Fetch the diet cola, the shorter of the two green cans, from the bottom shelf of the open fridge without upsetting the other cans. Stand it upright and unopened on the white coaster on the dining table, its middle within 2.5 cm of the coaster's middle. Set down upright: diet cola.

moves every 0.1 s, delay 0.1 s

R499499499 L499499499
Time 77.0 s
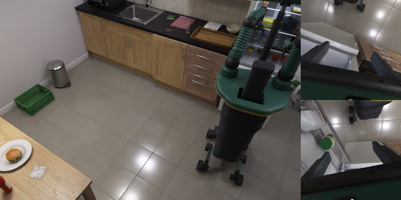C545 R784768630500600500408500539110e744685564 L733764712500600500408500539110e686695649

B503500506
B510501521
B518502539
B524503551
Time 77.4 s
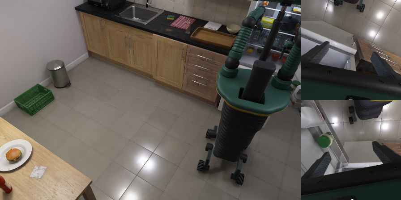C545 R783767635500600501406500535110e745685567 L728763714500600500406500535110e685695650

B526504553
B523504547
B515502533
hold
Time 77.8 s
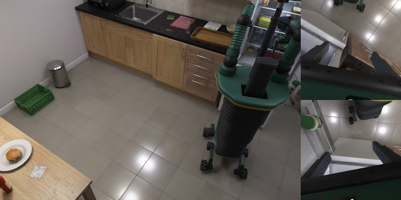C545 R776768659500600499402500521110e749685584 L711764729500600499402500521110e677695657

hold
hold
hold
hold
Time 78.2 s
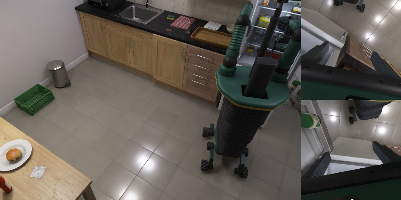C545 R775767658500600500402500520110e749685586 L709763727500600500402500520110e676695657

hold
hold
hold
hold
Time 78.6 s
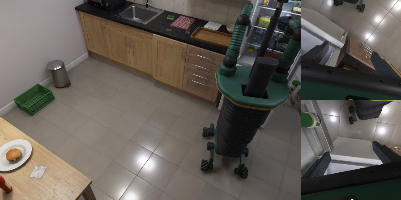C545 R776768659500600500402500520110e749685587 L709764729500600500402500520110e676695658

hold
R500500502501500500496
R504506516508500498500
R508513529515500497496
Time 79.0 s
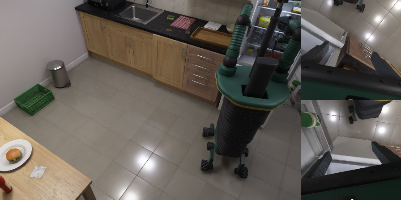C545 R776768660500600502402500520106e749685587 L709764728500600500402500520110e676695658

R511516536519500496500
R511515537520500496496
R511514538521500495500
R511514538521501495496
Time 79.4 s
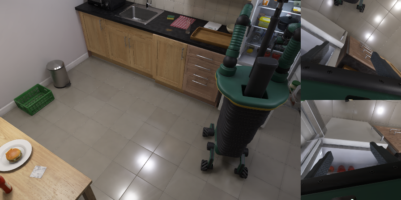C545 R780775675505596527402500520098e750685587 L709764728500600500402500520110e676695658

R511514538521501495500
R512514539520501495496
R514513540520503494500
R516512540519505494497
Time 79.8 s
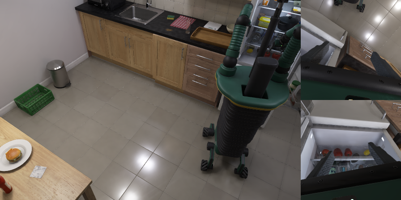C545 R785782691512585552402501521090e753684592 L709764728500600500402500520110e676695658

R519511540518508493500
R521510539517510492497
R522507539515512491500
R521505538514513492497e497509555
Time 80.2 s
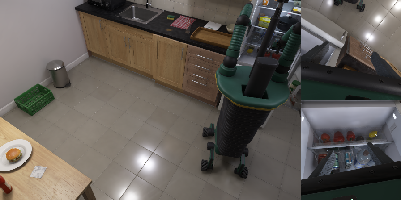C545 R793787708526569568406504533084e758684607 L709764728500600500402500520110e676695657

R523504535512515492500e492513556
R523503534511516491500e489517554
R524503531510517492500e488521551
R523502529509517492495
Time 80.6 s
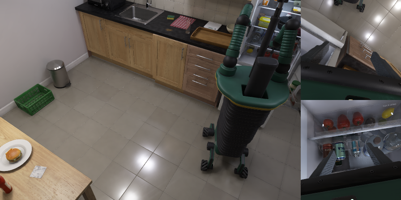C545 R803789723548554569415507553081e756688629 L709764728500600500402500520110e676695657

R523500528508518492500
R523500527507518493500
R523499525506518493500
R522499525506518493497
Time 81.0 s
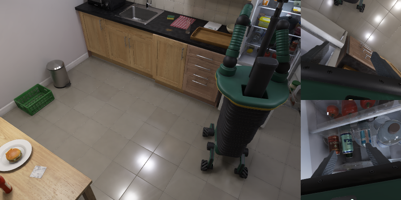C545 R813790735569542560432508573076e749699647 L709764728500600500402500520110e676695657

R522499525507518493500
R522500524507518493500
R521500524507518493500
R521500524507517493496
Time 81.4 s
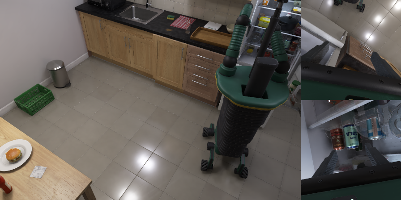C545 R822790745586529543454507588073e745713661 L709764728500600500402500520110e676695657

R521500524508517493500
R520500521507516494500
R512500513505510496500
R505500504
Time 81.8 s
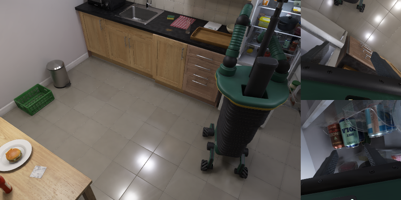C545 R830791755596518523476501597069e749734673 L709764729500600500402500520110e676695657

hold
hold
R499497499500500500500
R499498499
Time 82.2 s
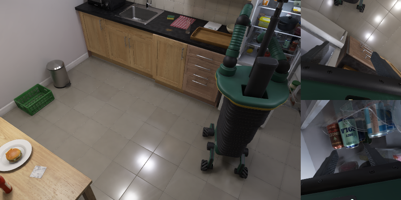C545 R831791756596517523477500597069e750738675 L709764728500600500402500520110e676695657

hold
R506500501
R518501504
R528503506500501500500
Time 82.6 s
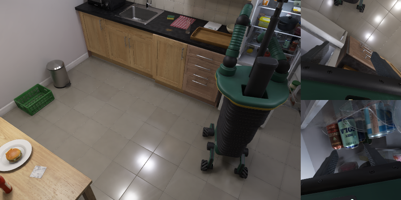C545 R832791756596517522477500597069e751738675 L709764728500600500402500520110e676695657

R530504506500501499500
R528504506
R524502505
R521501503500500500500
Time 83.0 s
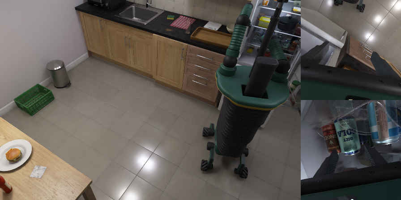C545 R844794760596517521479500598069e759746677 L709764729500600500402500520110e676695657

R517501502
R514501502
R512501501
R508500500
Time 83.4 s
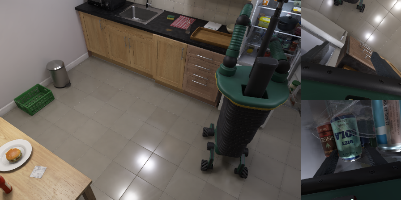C545 R852795761596517520479501598069e765752678 L709764728500600500402500520110e676695657

hold
hold
hold
R499498499
R499498499501500500460
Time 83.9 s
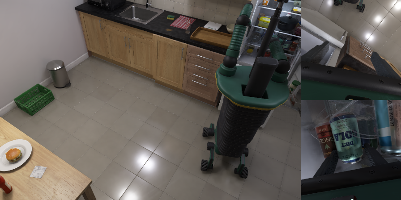C545 R853795761596517521479501598069e766753678 L709764728500600500402500520110e676695657

R499498498500500500460
R499498498500500500460
R499498498500500500490
R499497499500500500490
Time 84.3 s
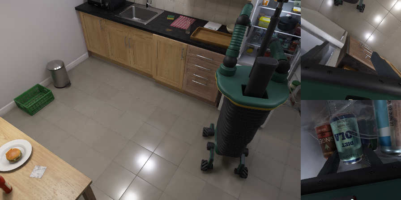C545 R853795761596517521479500598058e766753678 L709764728500600500402500520110e676695657

R499493498500500500490
R499488498
R497486495
R495488492
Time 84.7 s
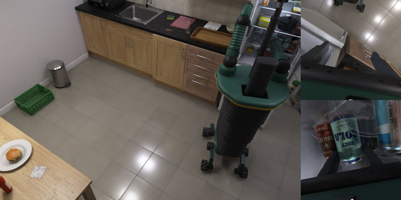C545 R854793762596517521479500598058e766752677 L709764729500600500402500520110e676695657

R495491493
hold
hold
hold
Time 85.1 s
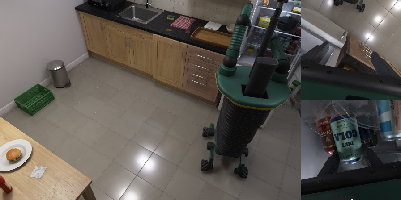C545 R852791760596517521479500598058e765747677 L709764728500600500402500520110e676695657

hold
R499496497
R498495496
R498495496
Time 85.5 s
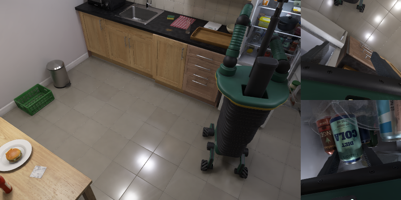C545 R852791760596517521479500598058e765747677 L709764729500600500402500520110e676695657

R498496497
hold
hold
R493496490
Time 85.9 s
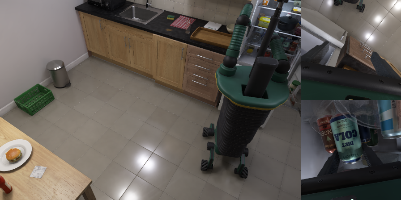C545 R852790759596517521479500598058e764746677 L709764728500600500402500520110e676695657

R487496480
R483495473e479474494
R482495470
R480495468500499499500
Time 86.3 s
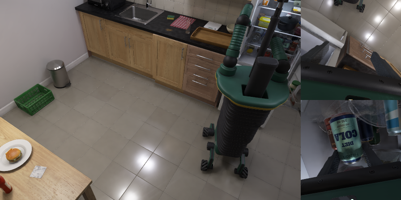C545 R848790753596517522478500598058e759738675 L710764729500600500402500520110e676695657

R478495467500497499500
R476496466500492500500
R474496466500488500500
R474497469500485500500
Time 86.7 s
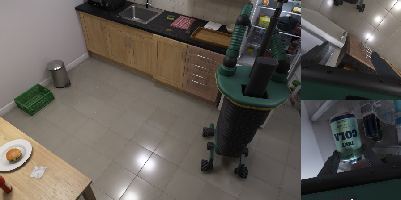C545 R840789740595516528472500596058e749725669 L709764729500600500402500520110e676695657

R476498473500484500500
R478499476500484500500
R478499477500483499500
R477498477500483499500
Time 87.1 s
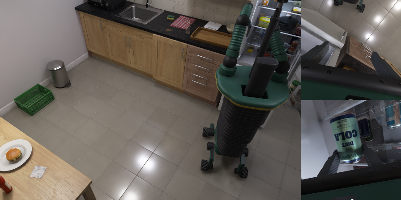C545 R830789729586517549451500587058e743713660 L709764728500600500402500520110e676695657

R478498478500484500500
R486498486500490500500
R495499494500496500500
hold
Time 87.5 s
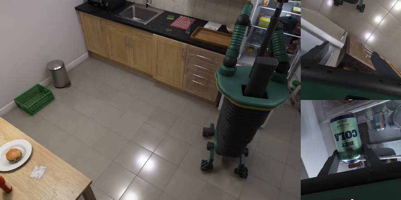C545 R822789721574517566433500575058e745707655 L709764728500600500402500520110e676695657

hold
hold
R499497499
hold
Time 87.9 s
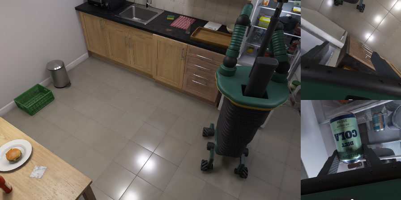C545 R822789721573517566433500574058e745707655 L709764729500600500402500520110e676695657

R499497500
hold
hold
hold
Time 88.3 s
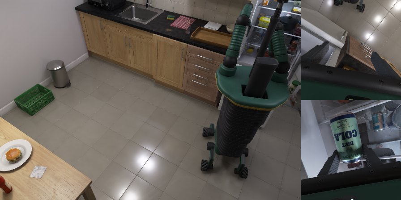C545 R822789722573517566433500574058e745707655 L709764728500600500402500520110e676695657

hold
B497505506
B490513517
B483522530
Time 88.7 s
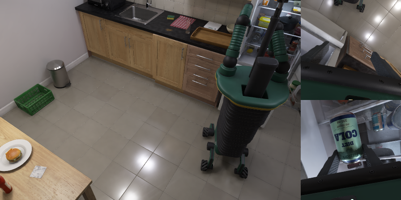C545 R821789722573517566432500574058e744707655 L709764728500600500402500519110e675695657

B476530541
B470538551
R492494497 B465544559
B462547565
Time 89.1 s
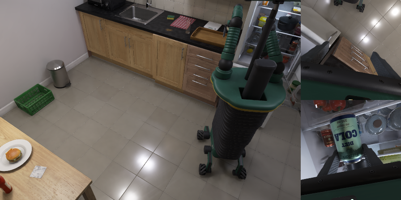C545 R792790728564517575424500565058e722707651 L679764721499600500400499507110e653695645

B459549569
B458550571
B458549570
B460547567
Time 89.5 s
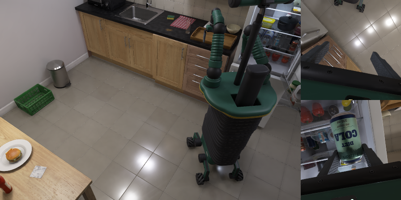C545 R737789729548517586413501549058e686707640 L629764699500600500401500487110e621695620

B464544562
B469540554
B474533545
B480525535
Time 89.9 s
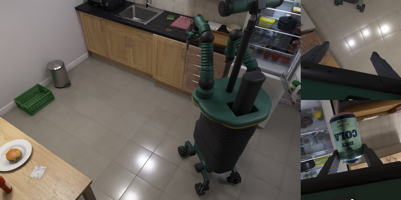C545 R690788719531517594405501532058e657707624 L589764669501600500405501469110e596695591

B487517523
B494508511
R505501503500499500500 B500502505
B506502507
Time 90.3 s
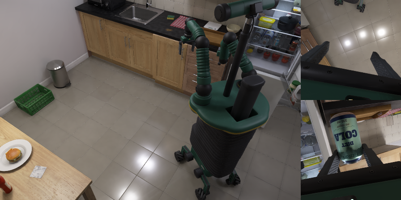C545 R672788713524517596403500524058e646707616 L574764655501600500408501461110e588695579

B511506513
B515509520
B519512526
B524515532
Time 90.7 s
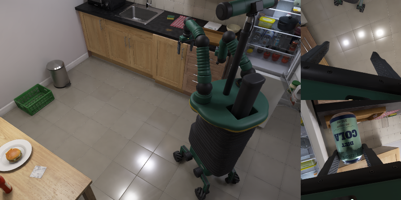C545 R664790718519517597402500520058e640707619 L569764657499600500409499458110e583695580

B528518538
B532520544
B535522549
B538524554
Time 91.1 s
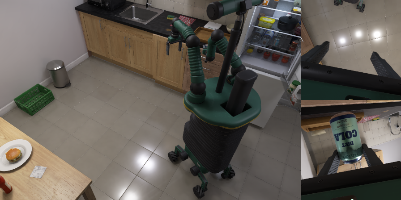C545 R631789726508517598400500508058e619707625 L544764655500600500415500448110e567695580

B542526559
B545529563
R498497497 B548531567
B550533571
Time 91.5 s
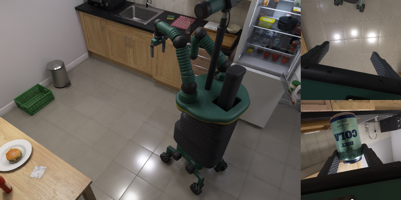C545 R582789733491517598400500491058e588707631 L509764647500600500425500434110e545695577

B552535575
B554537577
B556538579
B558538582
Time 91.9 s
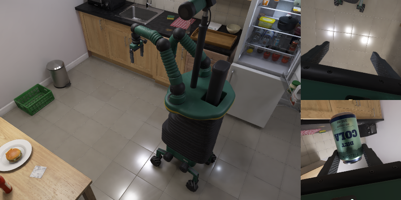C545 R518789727469517594405500469058e547707629 L465764628500600500442500419110e516695567

B558539584
B559540584
B559540584
B559540585
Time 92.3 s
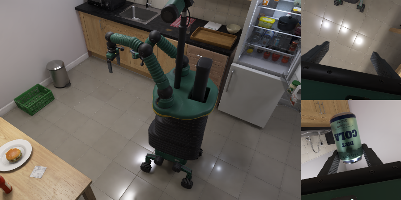C545 R449789705447517583416500446058e502707617 L423764595500600500464500407110e488695550

B559540585
B559540583
B558539582
B556538580
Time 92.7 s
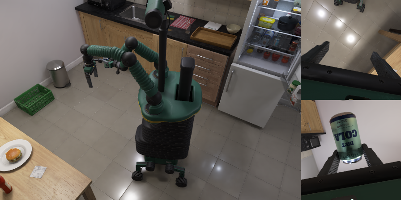C545 R388789665428517567432501426058e461707594 L391764552500600500489500401110e465695525

B554537578
B553536575
B551534572
B548531569
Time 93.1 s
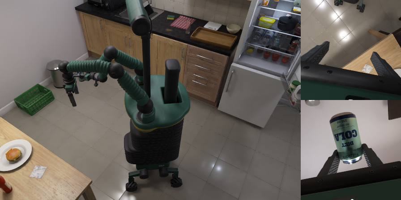C545 R341789615414517548452501412058e429707563 L371764506500600500513500401110e450695497

B545529565
B543528560
B540526556
B536523551
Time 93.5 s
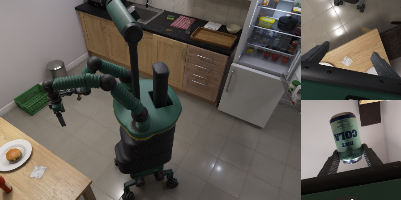C545 R313789566406517530470501405058e409707533 L364764465500600500532500405110e442695472

B532520545
B528518540
B525515534
B521512528
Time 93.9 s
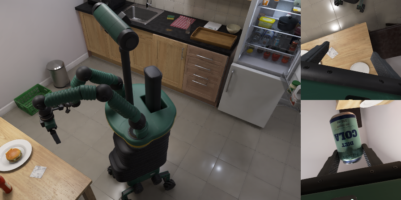C545 R299789527403517516484501401058e399707509 L364764435500600500545500411110e440695454

B516509522
B511507516
B507504510
hold
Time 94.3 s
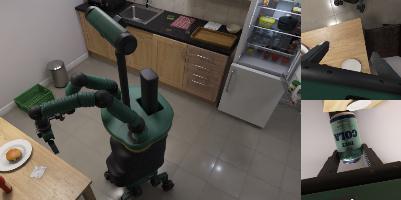C545 R294789508402517509491501400058e395707496 L365764420500600501552500414110e440695444

hold
R500500500500499500500
R499510482500495500500
R499522462500491500500
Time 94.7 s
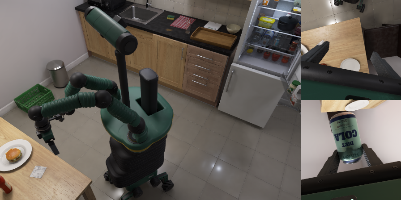C545 R294789506402517508492501400058e395707495 L365764419500600500552500415110e440695443

R499528452500489500500
R499529450500489500500
R499528451500489500500
R500527452500488500500
